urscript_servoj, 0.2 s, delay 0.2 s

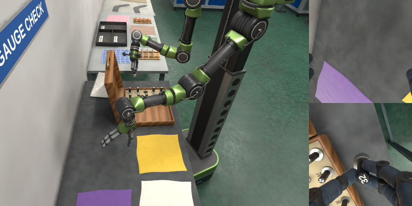R joints 36 -6 115 43 -105 105, 396 -353 145, -1 4 -100, -60 -80 -3, 5, tips 0 -11 144, 12 11 146, -12 12 146. L joints 0 37 56 0 -104 0, 727 220 135, 48 0 -88, -88 0 -48, 126, tips 0 75 145, 12 -74 147, -12 -74 147. Torso joints 781. Base. Camera 919 875 1015, -38 -65 -66, -89 45 7
servoj([0.6270, -0.0986, 2.0145, 0.7582, -1.8310, 1.8383]) # right
rq_move(244) # right
set_thumb([0.000, -0.011, 0.144]) # right
set_index([0.012, 0.011, 0.146]) # right
set_middle([-0.012, 0.012, 0.146]) # right
servoj([-0.0002, 0.6454, 0.9772, 0.0000, -1.8204, 0.0005]) # left
rq_move(0) # left
set_thumb([0.000, 0.075, 0.145]) # left
set_index([0.012, -0.074, 0.147]) # left
set_middle([-0.012, -0.074, 0.147]) # left
set_torso([0.781])
set_base([0.000, 0.000, 0.0000])

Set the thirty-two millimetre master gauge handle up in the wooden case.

servoj([0.3473, -0.2330, 2.1468, 0.6427, -1.6382, 2.0855]) # right
rq_move(255) # right
set_thumb([0.000, 0.004, 0.137]) # right
set_index([0.012, -0.003, 0.140]) # right
set_middle([-0.012, -0.001, 0.141]) # right
set_base([0.000, 0.000, -0.0003])
